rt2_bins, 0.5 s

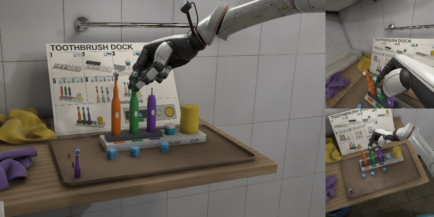R 682 99 979, 1 67 -74, 100 -2 1, 0, tips 25 52 177, 24 77 178, 9 64 89, -15 61 79, -32 59 72. Camera -197 671 1190, 77 -58 -26, -60 -80 3

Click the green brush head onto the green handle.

0 128 128 133 128 128 117 255 128 128 128 128 128 128 128 128 128 128 128 128 128 128 128
